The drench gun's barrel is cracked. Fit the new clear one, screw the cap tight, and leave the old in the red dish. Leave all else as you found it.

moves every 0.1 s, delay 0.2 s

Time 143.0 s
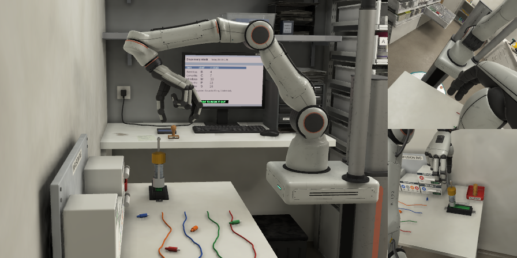C510 R486566688500600500600500502076t521518676i534615678m509615678r486557594l470555585e555494687

done
